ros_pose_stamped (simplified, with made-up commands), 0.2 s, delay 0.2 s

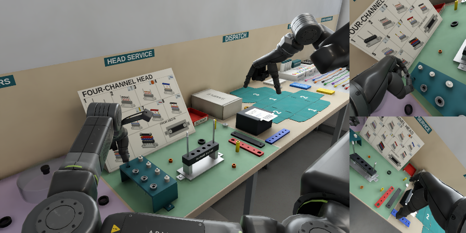R 443 -269 1098, 0 0 -100, 98 18 0, 72, tips 15 -12 123, 15 105 124, 6 44 75, -10 40 66, -21 39 60. L 604 193 947, -4 -7 -100, -88 47 0, 6, tips 18 -32 106, 18 -61 108, 6 -45 63, -10 -42 56, -22 -42 51. Base. Camera -2 487 1390, 70 -57 -43, -65 -76 -4
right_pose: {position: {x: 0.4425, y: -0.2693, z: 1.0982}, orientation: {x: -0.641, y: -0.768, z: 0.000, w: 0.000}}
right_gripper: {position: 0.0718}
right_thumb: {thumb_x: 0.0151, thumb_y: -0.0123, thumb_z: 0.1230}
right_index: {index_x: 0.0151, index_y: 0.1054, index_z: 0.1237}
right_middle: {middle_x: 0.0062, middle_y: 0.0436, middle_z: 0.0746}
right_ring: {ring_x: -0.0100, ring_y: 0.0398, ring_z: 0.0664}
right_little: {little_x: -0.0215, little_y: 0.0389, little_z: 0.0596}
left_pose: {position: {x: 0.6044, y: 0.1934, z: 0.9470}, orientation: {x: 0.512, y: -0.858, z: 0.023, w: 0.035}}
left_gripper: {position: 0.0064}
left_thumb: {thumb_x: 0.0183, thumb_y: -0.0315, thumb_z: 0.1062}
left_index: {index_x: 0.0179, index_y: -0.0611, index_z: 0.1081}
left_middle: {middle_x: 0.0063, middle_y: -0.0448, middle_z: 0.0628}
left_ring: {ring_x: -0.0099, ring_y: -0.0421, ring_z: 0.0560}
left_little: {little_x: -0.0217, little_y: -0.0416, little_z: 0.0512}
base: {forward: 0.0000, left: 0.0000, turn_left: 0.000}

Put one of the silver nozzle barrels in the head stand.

right_pose: {position: {x: 0.4424, y: -0.2694, z: 1.0982}, orientation: {x: -0.641, y: -0.768, z: -0.001, w: 0.000}}
right_gripper: {position: 0.0719}
right_thumb: {thumb_x: 0.0149, thumb_y: -0.0120, thumb_z: 0.1231}
right_index: {index_x: 0.0154, index_y: 0.1056, index_z: 0.1242}
right_middle: {middle_x: 0.0063, middle_y: 0.0434, middle_z: 0.0749}
right_ring: {ring_x: -0.0101, ring_y: 0.0399, ring_z: 0.0663}
right_little: {little_x: -0.0209, little_y: 0.0389, little_z: 0.0600}
left_pose: {position: {x: 0.5854, y: 0.1417, z: 1.0146}, orientation: {x: 0.540, y: -0.841, z: 0.024, w: 0.034}}
left_gripper: {position: 0.0000}
left_thumb: {thumb_x: 0.0173, thumb_y: -0.0355, thumb_z: 0.1042}
left_index: {index_x: 0.0190, index_y: -0.0540, index_z: 0.1043}
left_middle: {middle_x: 0.0063, middle_y: -0.0448, middle_z: 0.0627}
left_ring: {ring_x: -0.0100, ring_y: -0.0437, ring_z: 0.0552}
left_little: {little_x: -0.0213, little_y: -0.0416, little_z: 0.0512}
